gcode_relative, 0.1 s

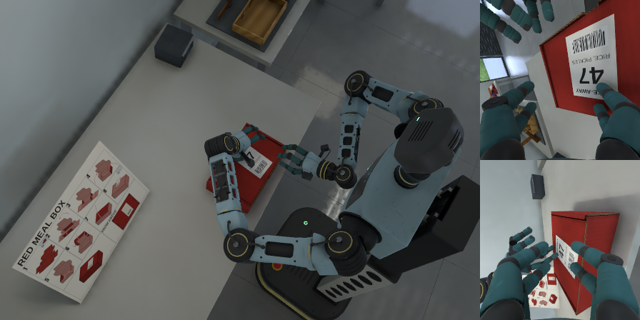R 358 -32 134, 90 8 -42, -42 -3 -91, 32, tips 19 -24 131, 19 24 131, -19 24 131, -19 -23 131. L 479 2 137, -18 -64 -74, 20 72 -67, 89, tips 18 60 129, 19 -45 131, -19 -46 131, -19 62 129. Base. Camera 258 648 1594, 13 -36 -92, -81 -58 11

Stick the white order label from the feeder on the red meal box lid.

T1 G91 G1 X-2.1 Y-12.7 Z0.8 A0.0 B0.0 C0.0 S39.0
T1 M100 (thumb) 0.0 -1.3 0.0
T1 M100 (index) 0.0 1.6 0.0
T1 M100 (middle) 0.0 1.0 0.0
T1 M100 (ring) 0.0 -1.2 0.0
T2 G91 G1 X-3.7 Y-0.3 Z-3.4 A0.0 B0.0 C0.0 S79.9
T2 M100 (thumb) 0.1 -5.5 0.8
T2 M100 (ring) 0.0 -6.2 1.2
